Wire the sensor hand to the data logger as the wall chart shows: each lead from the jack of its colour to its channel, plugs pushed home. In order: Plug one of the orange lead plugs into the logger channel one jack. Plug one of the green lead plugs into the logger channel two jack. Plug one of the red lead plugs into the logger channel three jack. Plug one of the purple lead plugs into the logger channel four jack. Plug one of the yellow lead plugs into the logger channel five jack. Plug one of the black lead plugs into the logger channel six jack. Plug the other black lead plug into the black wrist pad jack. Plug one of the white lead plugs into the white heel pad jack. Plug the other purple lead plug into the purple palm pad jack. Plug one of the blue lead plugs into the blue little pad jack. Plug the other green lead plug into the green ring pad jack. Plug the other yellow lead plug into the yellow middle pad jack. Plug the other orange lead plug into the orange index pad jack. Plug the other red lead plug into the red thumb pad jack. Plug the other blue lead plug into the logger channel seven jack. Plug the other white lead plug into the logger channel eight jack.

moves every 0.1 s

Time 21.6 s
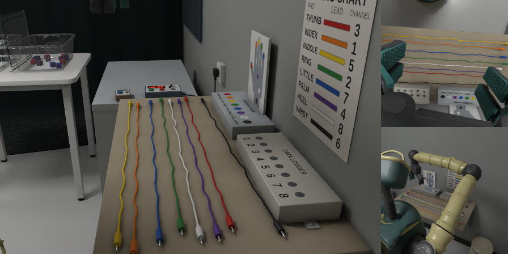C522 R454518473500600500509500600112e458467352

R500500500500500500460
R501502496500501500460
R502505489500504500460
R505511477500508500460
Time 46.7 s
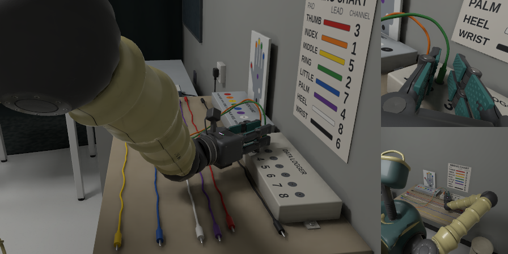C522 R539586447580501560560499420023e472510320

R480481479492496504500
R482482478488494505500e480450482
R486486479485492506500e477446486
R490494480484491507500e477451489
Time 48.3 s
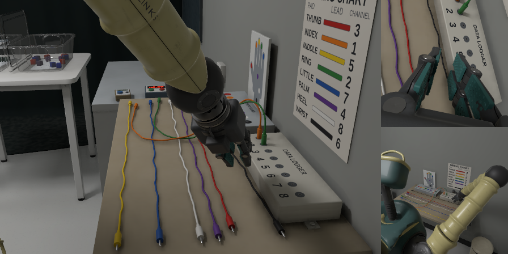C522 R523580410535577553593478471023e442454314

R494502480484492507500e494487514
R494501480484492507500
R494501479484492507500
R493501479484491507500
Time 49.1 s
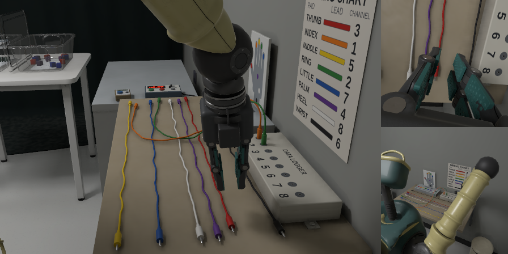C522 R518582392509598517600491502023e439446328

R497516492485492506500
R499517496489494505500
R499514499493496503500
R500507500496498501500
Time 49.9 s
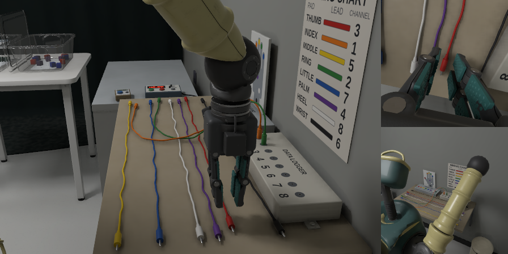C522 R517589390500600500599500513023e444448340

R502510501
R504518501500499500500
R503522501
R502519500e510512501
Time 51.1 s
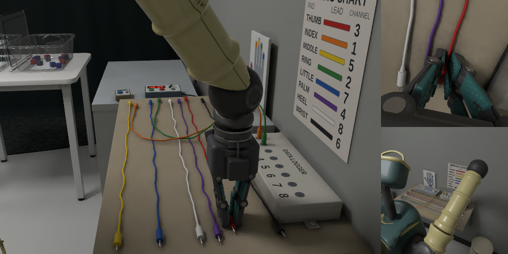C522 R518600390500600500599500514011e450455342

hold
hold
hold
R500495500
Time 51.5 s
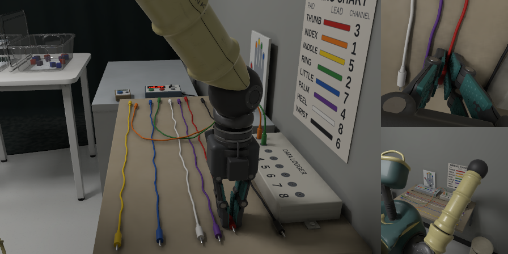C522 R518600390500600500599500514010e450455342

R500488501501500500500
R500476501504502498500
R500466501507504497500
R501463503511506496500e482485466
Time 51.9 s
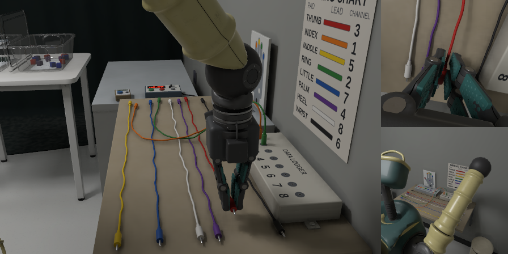C522 R519589390504600507599496510010e445450337

R503468508514508494500e484490462
R507479513516508494500e490497467
R508488519516508494500e496504474
R510494522516509493500e500508478
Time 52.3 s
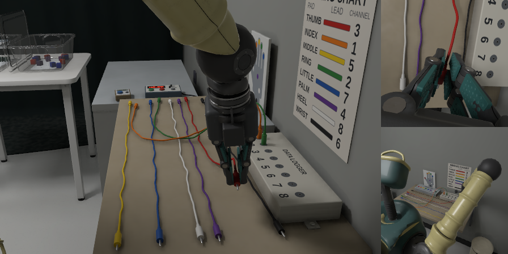C522 R521580397515595528599486495010e440448324

R510496522516509493500e503510480
R510496523516509493500e504511481
R511497523516509493500e505513483
R511497523517508493500e507515484
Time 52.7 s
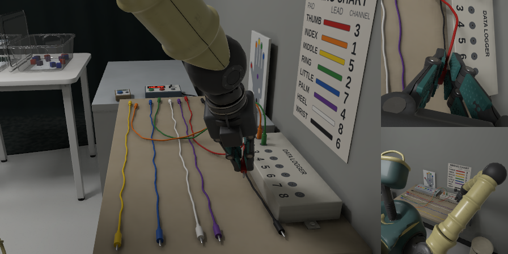C522 R525579405527586544596480480010e442452317

R510496523517508493500e508515485
R510496522516509493500e509517486
R510497523516509493500
R510497523516509493500
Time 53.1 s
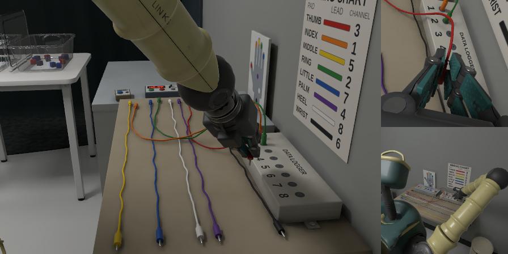C522 R531577416543568560589478461010e445459312

R510497522516509492500
R510496522516509492500
R510497523516509493500
R510497523517508493500
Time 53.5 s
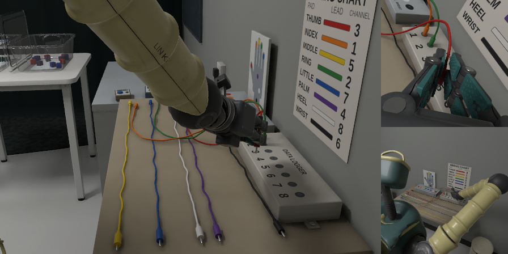C522 R535575426557548566581480445010e451468310

R510497522516508493500e519534495
R510497521516509493500e519533501
R510497523516509493500e520536503
R509498522516509492500e520540504
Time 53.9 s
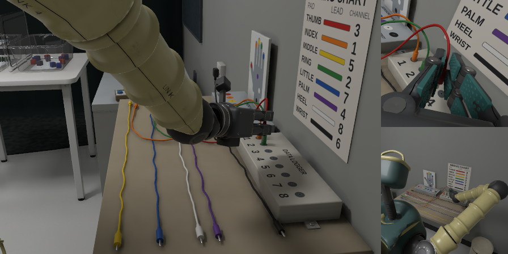C522 R539573434568529567573487433010e459482309

R509501519517509492500e521544505
R507508515516508493500
R504514511515508493500
R501516505511506495500
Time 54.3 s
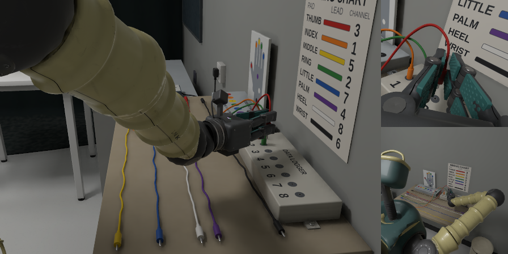C522 R542576440578507562562497422010e467501312

R500514501507504496500
R499507500504502498500
R499503501
hold
hold
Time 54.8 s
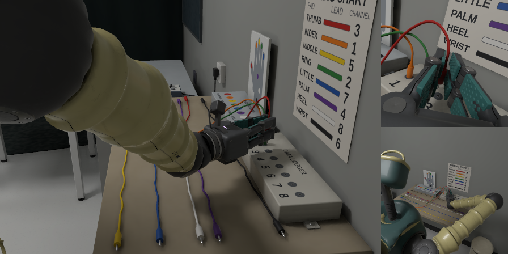C522 R542580440581500559559500419010e469509312

R502506498
R504511497
R504511498
R501507499
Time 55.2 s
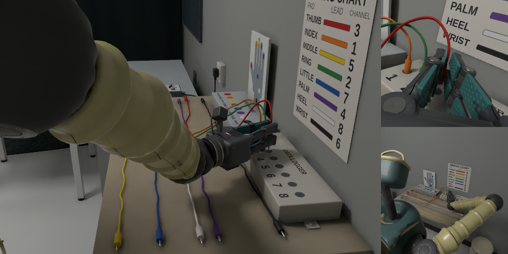C522 R543583440581500559559500419010e470512311

R499506500
R499507500
R500509500
R500511500
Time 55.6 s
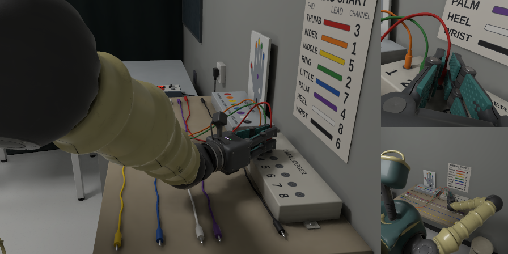C522 R543586440581500559559500419010e470515311

R500511500
R500512501
R501510501
R501508501
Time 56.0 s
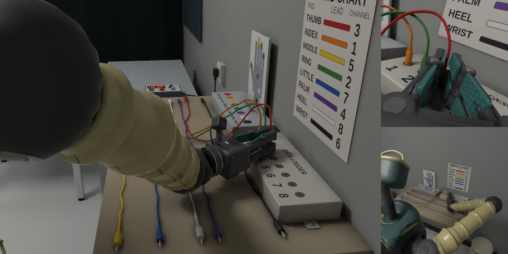C522 R543587439581499559559500419010e471517312

R501504500e500495503
R501500500
R500499501
hold
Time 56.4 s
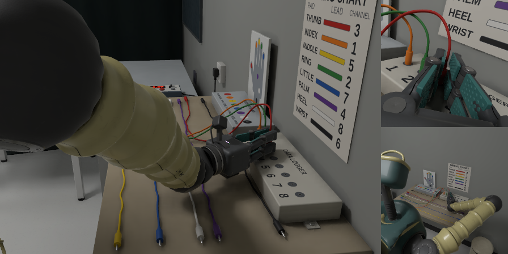C522 R543587440581500559559500419010e471515312

hold
R500499500500500500514
R500499500500500500512
hold
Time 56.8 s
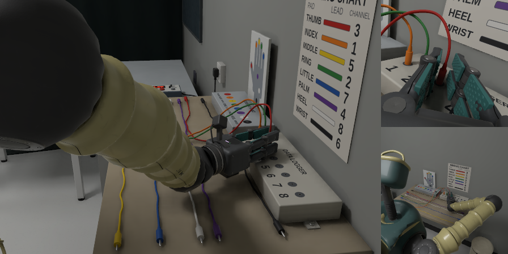C522 R543587440581500559559500419020e471515312

hold
hold
hold
R495498496
R489495491499499501500
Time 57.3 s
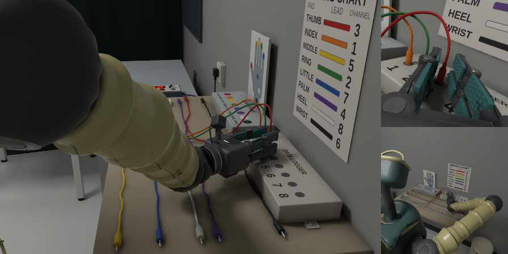C522 R542587438581500559559500419022e470514311

R482487485495497502500
R478482481491495503500
R480481479488493505500
R484487479486492507500
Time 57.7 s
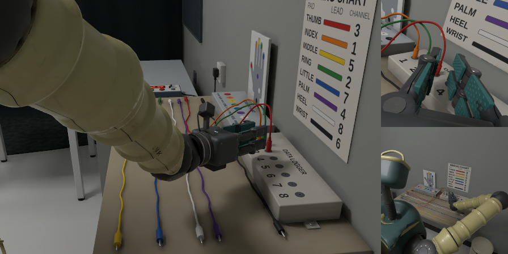C522 R534580430575513565566493425022e464500303

R488493480485491507500e477450491
R490498481484491507500e479455497
R491501481484492507500e480459499
R490502481484492507500
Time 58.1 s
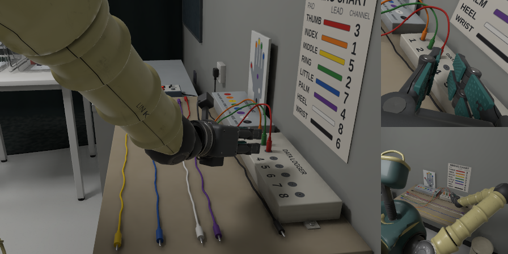C522 R529579421564535568576484437022e455481300

R490502481484491507500
R490501481484491507500
R491501481484491507500
R491502481484492508500
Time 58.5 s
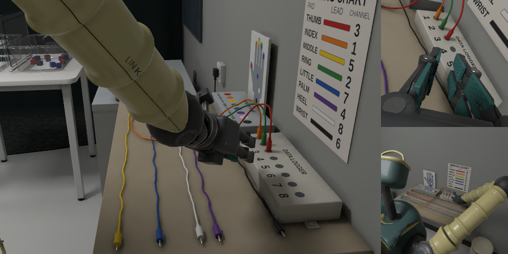C522 R525580413551556565585478452022e447468301

R490502481483492508500
R490501481484491507500
R491501481484491507500
R491502480484492507500
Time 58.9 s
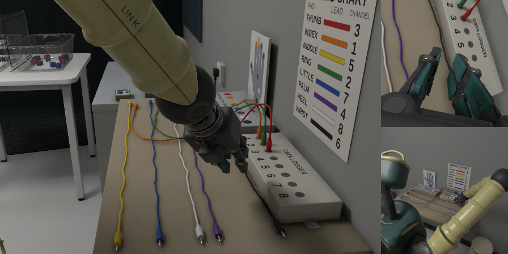C522 R521580404537575555592478468022e441457305

R491502480483492507500
R490501481484491507500e492484516
R491501481484491507500e494487515
R491501480484491507500e495487518
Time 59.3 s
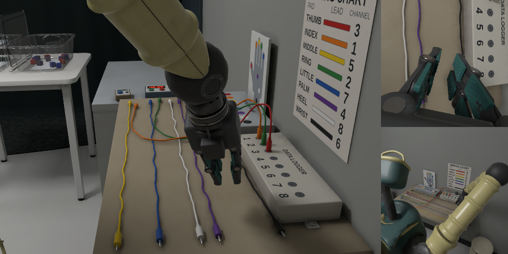C522 R516581395523589540597482485022e437449312

R491501481484491507500e496487521
R491501481483492507500e498489522
R491502481483492507500e499490524
R492505482484492507500e502493527
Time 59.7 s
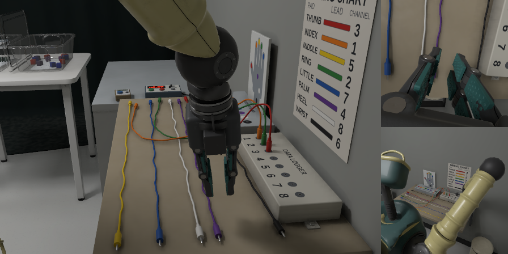C522 R512582387510598520599490501022e435445320

R494511487485491507500
R496517492485492506500
R498517496488494504500
R499513499492496503500
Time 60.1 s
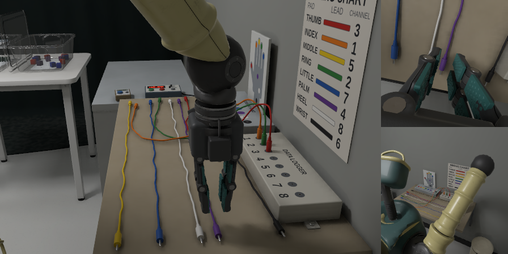C522 R511588383501600502599499512022e439445333

R500507500
hold
hold
hold
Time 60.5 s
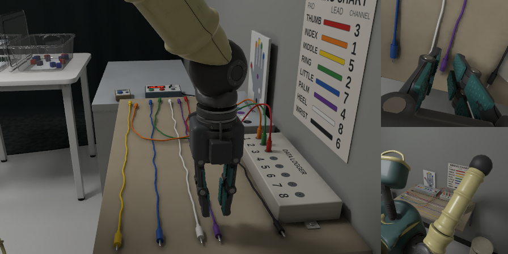C522 R511589383500600500599500513022e440446335

hold
R501510500500499500497
R502519501e511511503
R502522501e512513503
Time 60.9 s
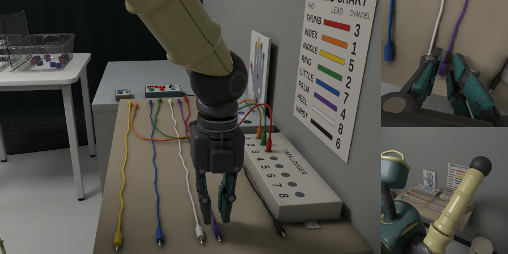C522 R511594384500600500599500514019e443448336

R502519500e511511504
R500514500e508508504
R500510501
R500505500
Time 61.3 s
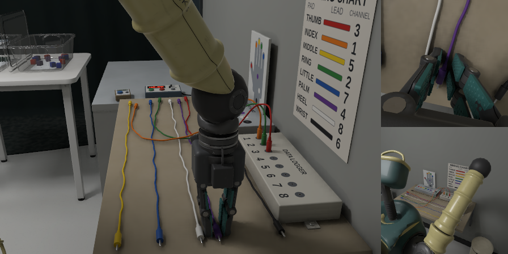C522 R512600384500600500599500514019e446452338

R500501500
hold
R500501500500500500490
R500501500500500500490
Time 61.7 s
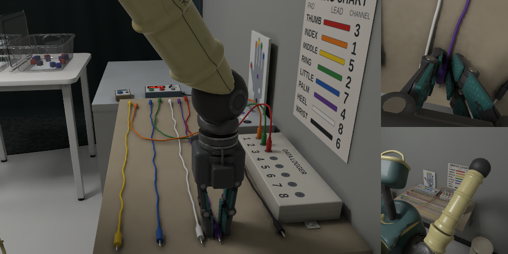C522 R512600384500600500599500514011e446452338

R500501500500500500491
R500500500500500500494
R500500500500500500495
R500500500500500500495
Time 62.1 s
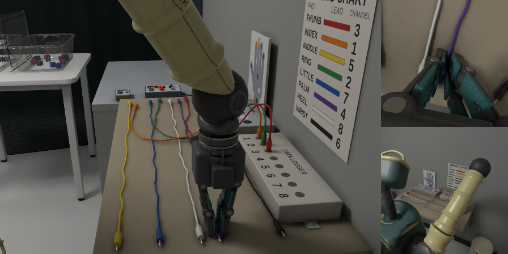C522 R512600384500600500599500514010e446452338

hold
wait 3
R500495500
R500488501501500500500
R500476501504502498500
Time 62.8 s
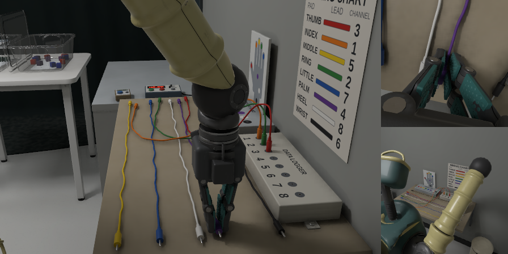C522 R512598384500600500599500514010e445450337

R500467501507504497500e481485474
R501464504511506496500e480487464
R504467507514507494500e481491461
R508478512515508494500
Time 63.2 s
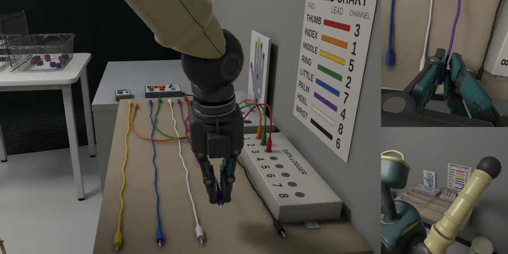C522 R513582386509598518599490503010e437444324

R511488518516509494500
R513495521516509494500
R514497521516509493500
R514497521516509492500
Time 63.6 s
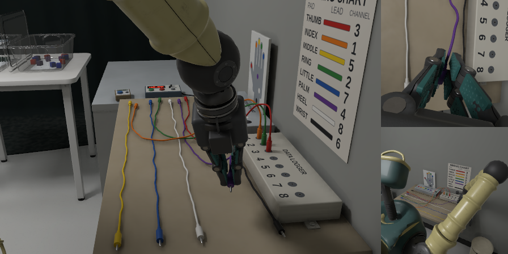C522 R519580395521590538598482486010e437448315

R514497521516508493500
R514497521516508493500
R514496521517509493500
R513497521516509493500
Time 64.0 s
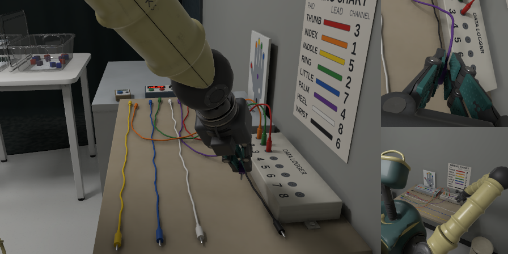C522 R525578404536576554593478469010e440454308

R513496522516509493500
R513497522516508493500
R514496521516508492500
R514497520516509492500e515529489
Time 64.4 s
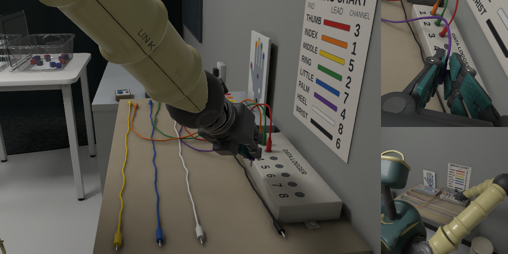C522 R531576413550558564585478453010e445464302

R513497521517509493500e517530492
R513497521517509493500e518533493
R514497520516509493500e519536494
R514497521516509493500e519538495
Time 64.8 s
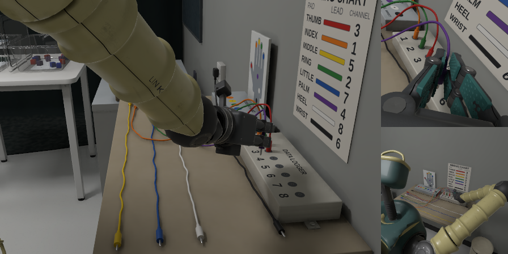C522 R537574422564537568576484437010e452476300

R513497522516508492500e520540499
R512498521516508492500
R512500519516509493500
R510507514516509493500
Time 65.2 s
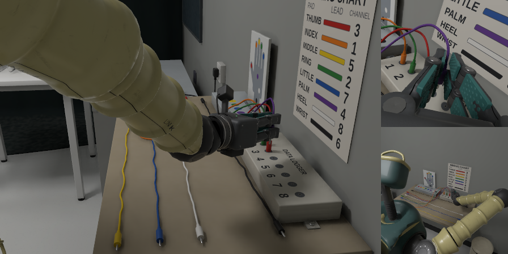C522 R542574430575515565566492425010e460493301

R506515509515508493500
R502517504512506494500
R500513501508504496500
R499507501
